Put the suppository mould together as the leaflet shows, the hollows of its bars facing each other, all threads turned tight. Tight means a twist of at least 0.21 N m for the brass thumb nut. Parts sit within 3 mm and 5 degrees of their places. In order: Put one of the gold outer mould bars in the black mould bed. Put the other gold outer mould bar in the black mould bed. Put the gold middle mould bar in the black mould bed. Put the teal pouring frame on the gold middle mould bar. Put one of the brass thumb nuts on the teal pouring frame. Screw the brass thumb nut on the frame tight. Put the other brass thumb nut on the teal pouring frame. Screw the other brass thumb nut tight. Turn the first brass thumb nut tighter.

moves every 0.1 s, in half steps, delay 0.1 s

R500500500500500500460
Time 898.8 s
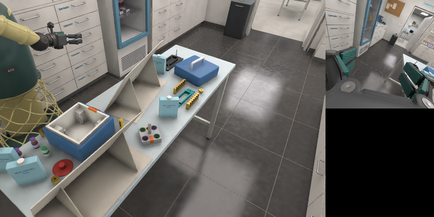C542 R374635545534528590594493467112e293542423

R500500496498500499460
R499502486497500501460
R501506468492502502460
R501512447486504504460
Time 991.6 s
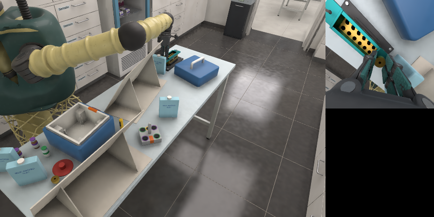C542 R508672572500600500480500402025e471593459

R501500498498608499500
R501500498499606502500e486466512
R499500497499608502500e486466512
R499500497497608501500e484464516
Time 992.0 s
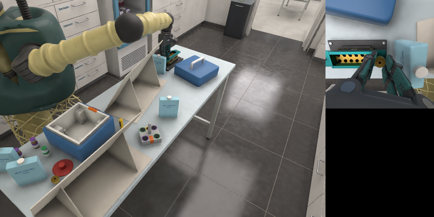C542 R508672572500600501416500446025e468586462

R499500497497608501500
R499498497497608501500e481460521
R499498497497606501500
R499498497499606502500e479460524
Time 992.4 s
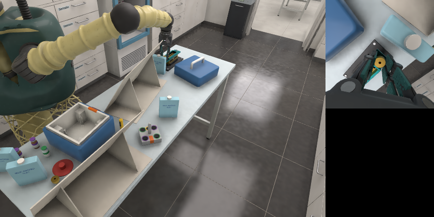C542 R509672572500600500403500523025e464578465

R499498497499606502500
R498498499499608502500e474458531
R497498498497606501500
R497498498497606501500e471458537
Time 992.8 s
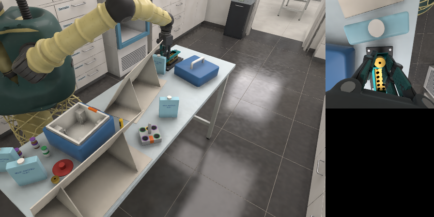C542 R509672572500600500448500586025e459569471

R498498499499608502500
R498498499499606502500e467460543
R497498501497606501500
R497498501497606501500e460462551
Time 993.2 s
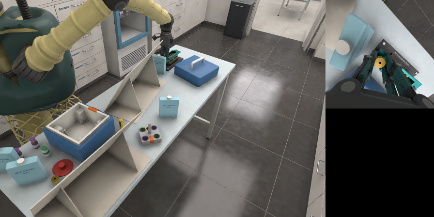C542 R509673571500600500525500597025e453560479

R497498501498608499500
R497498501500606500500e459466557
R496498502499606502500
R498498503499606502500e459472562
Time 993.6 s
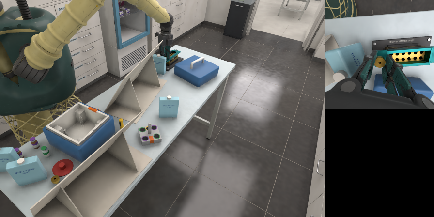C542 R509673571500600500587500549025e444552490

R498498503497598501500
R498498503498562499500
R499498502500522500500
R499498502
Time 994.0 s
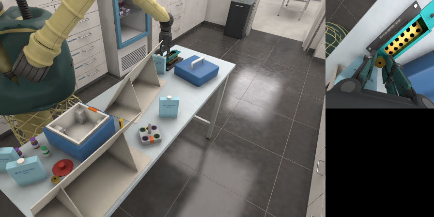C542 R509673571500600499600500493025e437548502

hold
R499498502500502500500
R498498503500524500500e492496509
R498498503500550500500
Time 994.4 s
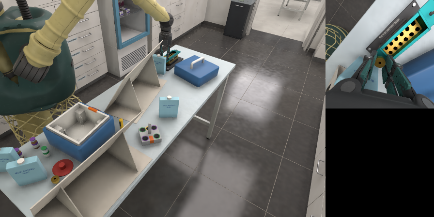C542 R509673571500600499599500489025e436548503

R498498503500560500500
R498498503500558500500e475494534
R498498503500538500500
hold
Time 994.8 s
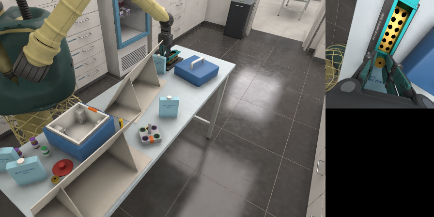C542 R509673571500600499587499450025e432546509

hold
R499498502500500500515
hold
hold
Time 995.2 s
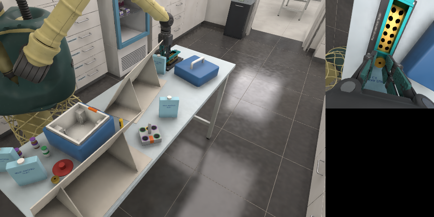C542 R508673571500600499585499447031e431546511

hold
R500498500
R500490500
R500480500
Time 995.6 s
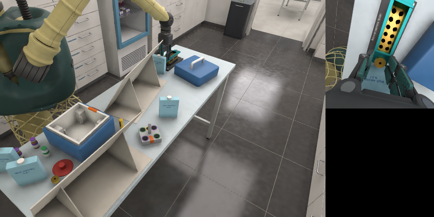C542 R508672572500600499585499448040e431546511

R501462498501498498500
R504446493501494498500
R513436478500484496500e487474462
R523436460500474493500e492474447
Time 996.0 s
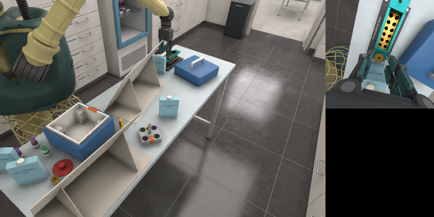C542 R509663570501600499587499450040e428543509

R532442447498466492500e497476438
R534452439498464492500e501482436
R533462433498464492500e503486432
R532466426498464492500e502488429
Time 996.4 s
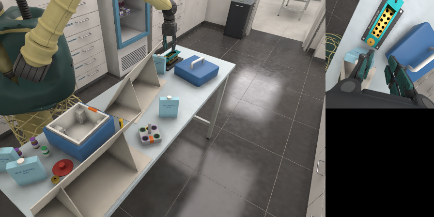C542 R516651559507600500596493474040e427538496

R530470422496464491500e501488428
R523476418495464492500e498488425
R514482418493464491500e494488424
R509486415493466491500e488488423
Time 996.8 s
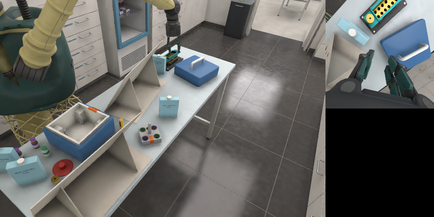C542 R522645541513599500599487501040e427535479

R500488414493466491500e482488420
R498490413493466491500
R495490411493464491500
R494492413493464491500e477494417
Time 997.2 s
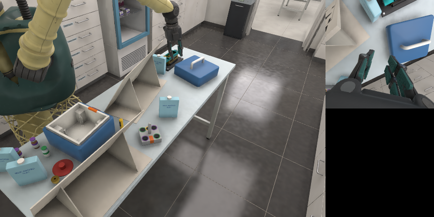C542 R522643522520598500594481528040e424533462

R492494412491466492500e476498416
R490494411491466492500e473500416
R490494411491466492500e468502416
R489494410489466491500e467504415
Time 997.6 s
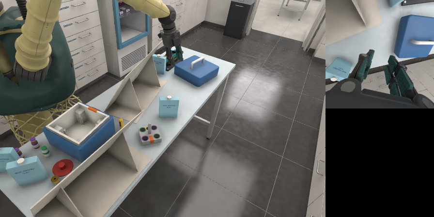C542 R521642503526597501582478553040e418532443

R489494410489468491500e464508416
R490494408489468491500e461510417
R490494415491474492500e462512426
R491494429492482493500e467510441
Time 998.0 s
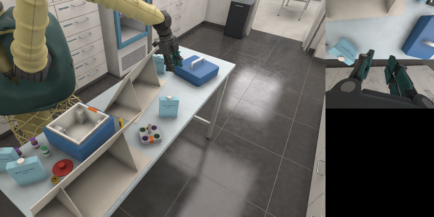C542 R518640483532595501564477573040e410534424

R494496452495490497500
R496498472
R498500487498500499500
hold
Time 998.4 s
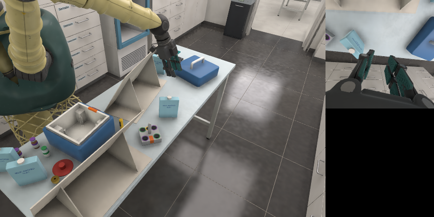C542 R517640473534594501559478578040e405536414

R499498502
hold
B500500499
B495500492
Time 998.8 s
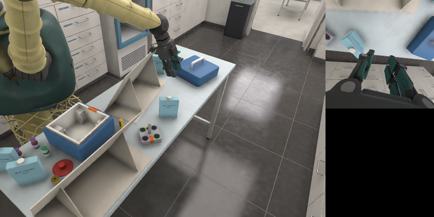C542 R517640473535594501559478578040e405535414

B486500480
R495496497 B477501466
R493494496 B468501452
B461502443
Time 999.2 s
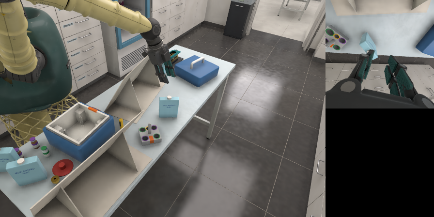C542 R506640456535594498565478573040e393535408

R496498500 B456503434
B453503430
B452503429
B453503430
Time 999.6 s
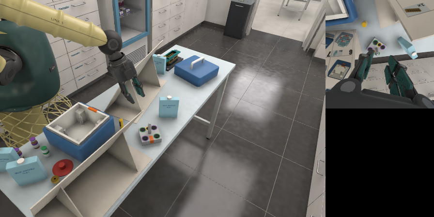C542 R469640418534594491578478558040e351535394

B456503435
B461502444
B468502455
B477501466
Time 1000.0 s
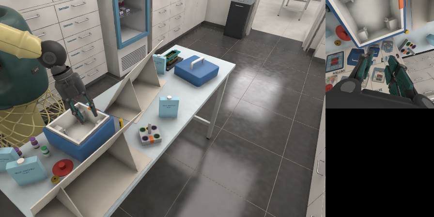C542 R429640391532594485587477543040e307535389

R503502502 B487501482
R508504502
R510504503
hold
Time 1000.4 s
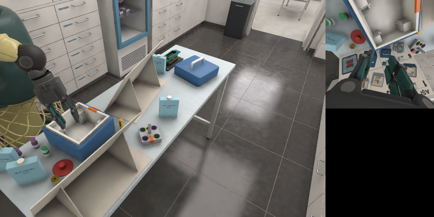C542 R419640386531594483589478539040e292535390

hold
hold
hold
R497506493499498502495 B500500500
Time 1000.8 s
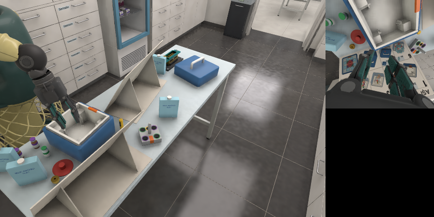C542 R419640386531594483589478539040e292535390

R493512484499494502500
R488520474499488506500
R485526466497482510500
R482530464496474511500
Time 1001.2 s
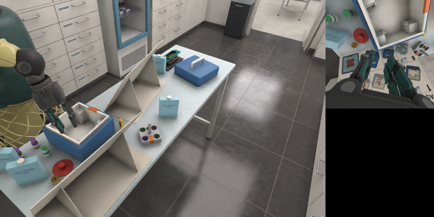C542 R417643382528595484587481545035e292537387

R481530465497468512500e488544446
R483528466496466514500e490546446
R485528466496466514500
R488526470496464511500
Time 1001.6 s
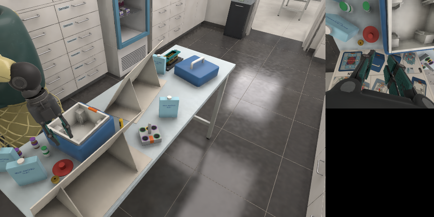C542 R414650374523597488576490565035e290546377

R484526472496464511500
R484524472498466511500
R487526471498466511500
R486528473498466511500e496538467
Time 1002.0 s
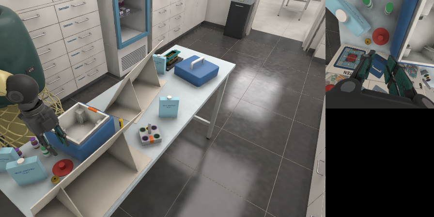C542 R410655367517598492556497583035e289554369

R485526475498464511500e496540467
R485528475498464511500e498538471
R485530475501466510500
R485530477501466510500
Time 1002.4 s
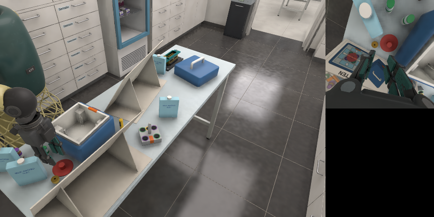C542 R407662361511599495532502595035e288562362

R485532477501464510500
R484536479501464510500
R484542484504466509500
R487548487504474509500e508536479
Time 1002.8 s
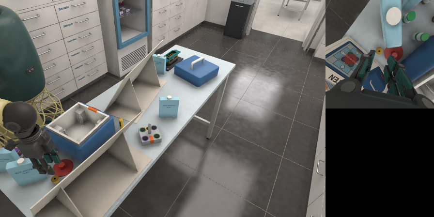C542 R404669356504600498506501600035e288569357

R492550490503480507500
R496540495
R497524501
R498512503
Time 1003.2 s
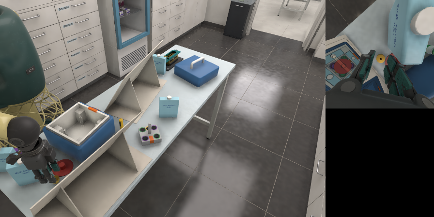C542 R402679354500600501493499600035e290575354

R501506503
hold
hold
hold
R502508504
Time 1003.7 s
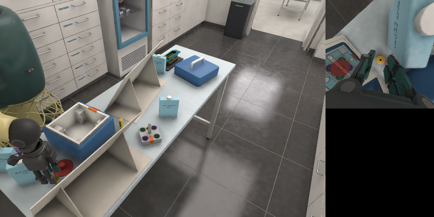C542 R402680354500600501494499600035e291576354

R506518506
R506526506
R504528505
R501526503
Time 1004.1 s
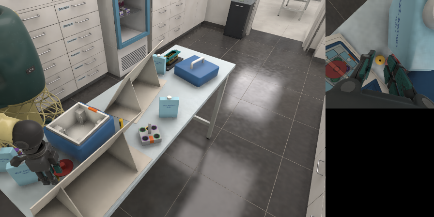C542 R403684355500600501494499600035e293576354

R500518500e505510496
R502508501e500508496
hold
hold
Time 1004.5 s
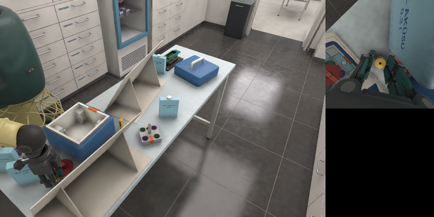C542 R403688355500600501494499600035e295578353

hold
R499500502500500500465
hold
hold
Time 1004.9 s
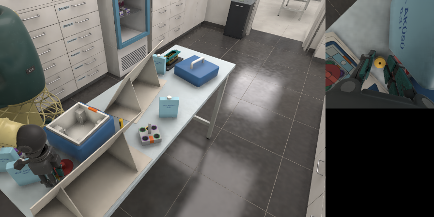C542 R403688355500600501494499600028e295578353

hold
R500494500
R500484500
R501472503
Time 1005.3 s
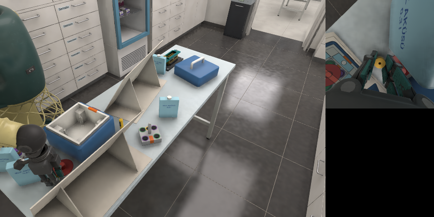C542 R403688355500600501494499600024e295578353

R502456504500498500500
R513442510500490500500e498484508
R528430519500480500500e511482513
R544428528499474502500e527480518
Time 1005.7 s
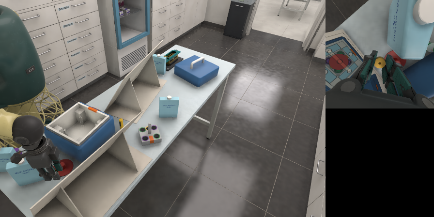C542 R405677357501600501488499599024e293575354

R554432534497468501500
R558438539498466499500
R561444543501464498500
R561450546500464500500
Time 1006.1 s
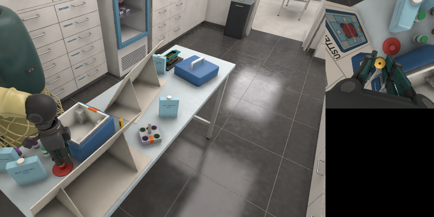C542 R417663364500600500465500594024e300570359

R565452548500464500500e554492523
R565454550500466500500e554496523
R567454551501466498500
R562458548501472498500
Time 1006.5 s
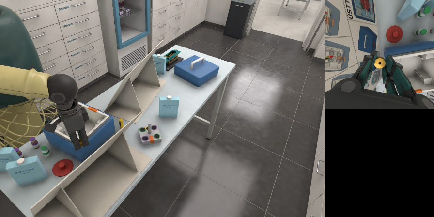C542 R431653375499600500441499581024e313568364

R553464543500480500500
R541474533498488499500
R526484523499492497500
R513490510
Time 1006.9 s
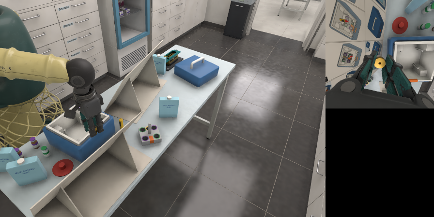C542 R442646383500600500431500572024e323566371

hold
R501498503
hold
hold
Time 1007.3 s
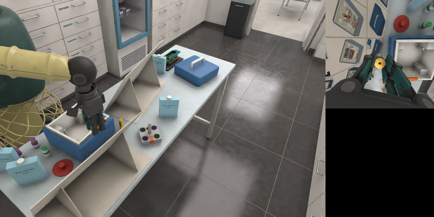C542 R443645384500600500430500571024e324566372

B501500503
B503500510
B505500521
B508500532
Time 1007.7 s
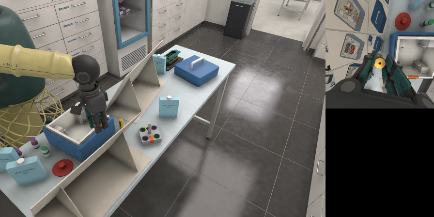C542 R446645387501600501429500570024e327566372

R504500505499500502500 B511500543
B514501553
B516501561
R501498505 B518501566
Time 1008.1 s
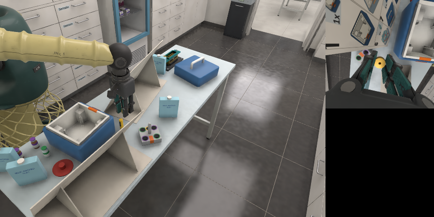C542 R470646412500600501419500559024e351566380

B519501572
B520501576
R501500503 B521502578
B521502579
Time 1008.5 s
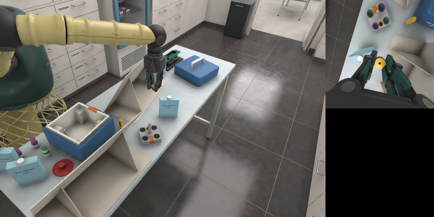C542 R497645456500600500408500540024e388566398

B521501576
B520501573
B518501570
B516501562
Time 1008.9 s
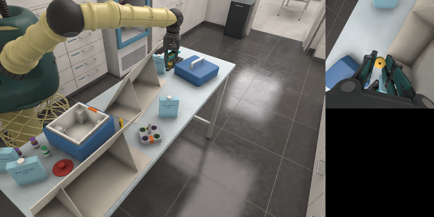C542 R516646507499600500402499518024e423566427

B515501555
R497498498 B512501545
R498498496 B509501535
B506500523
